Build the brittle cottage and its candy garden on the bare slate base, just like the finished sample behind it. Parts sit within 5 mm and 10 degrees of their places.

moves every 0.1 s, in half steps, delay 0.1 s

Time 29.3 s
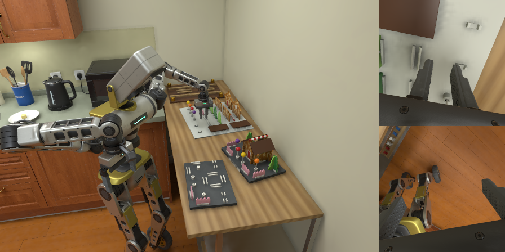C531 R439657422500600500452500413110e368609417 L517711633500600500403500477026e450631642

L505506610e498512502
L503506610500498500500e504518504
L501506610500498500500e512518504
L497508604502498500500e516518504
L495510592502498500500
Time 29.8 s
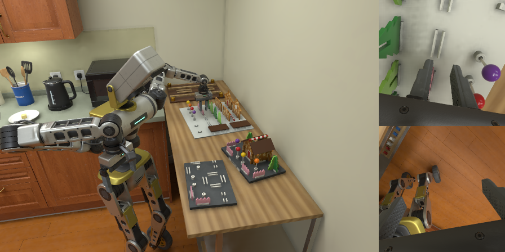C531 R439657422500600500452500413110e368609417 L517713663500600500403500474026e452636642

L493508568
L495508542
L496506520
hold
hold
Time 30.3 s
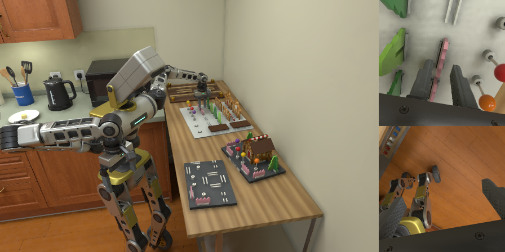C531 R439657422500600500452500413110e368609417 L516715674500600500403500474026e455638643

hold
L500512500
L500524500
L500534498
L500536500
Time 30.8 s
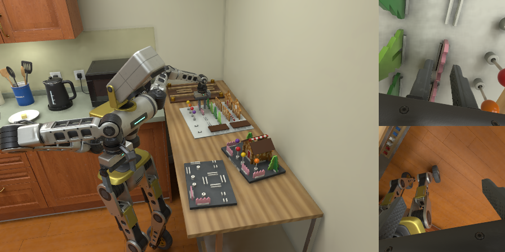C531 R439657422500600500452500413110e368609417 L516720673500600500403500474026e456639643

L500526500500498500500
L500514500
hold
hold
L500500500500500500474
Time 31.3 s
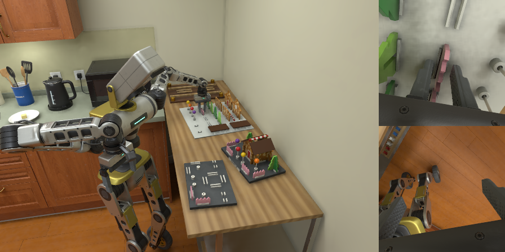C531 R439657422500600500452500413110e368609417 L516724673500600500404500473026e457641643

hold
hold
hold
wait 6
L498484502
L500472498
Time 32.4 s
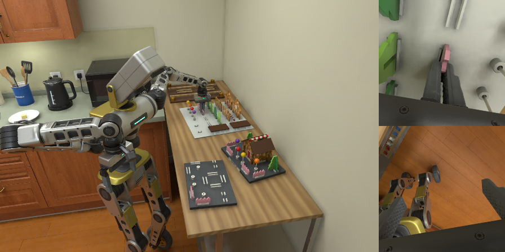C531 R439657422500600500452500413110e368609417 L516723673500600500404500473005e456640643

L510476486
L520488468
L523494440500502500500e498496500
L521496416
L515494402498502500500
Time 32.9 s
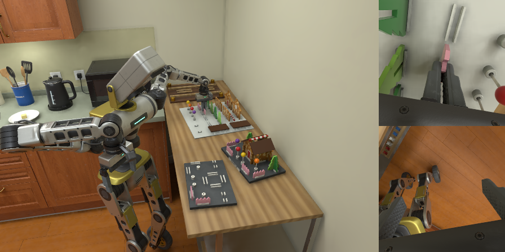C531 R439657422500600500452500413110e368609417 L520719664500600500403500474005e456637643

L511494396498504500500
L507496396
L503496396500502500500e500498500
L499494394500504500500
L497494394
